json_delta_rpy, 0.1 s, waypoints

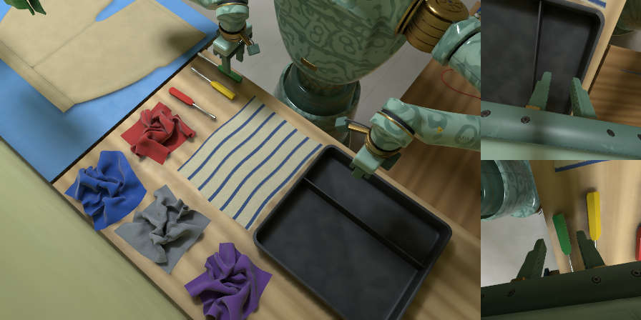R 334 -150 68, 0 1 -100, 100 4 0, 47. L 415 309 150, -1 1 -100, -100 1 1, 30. Base. Camera 856 304 933, -32 -26 -91, -65 76 1

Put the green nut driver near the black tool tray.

{"right": {"position": {"x": 2.5, "y": -14.0, "z": -11.4}}, "left": {"position": {"x": -0.1, "y": -0.4, "z": 0.1}}, "base": {"forward": 0.3, "left": 0.1, "turn_left": 0.0}}
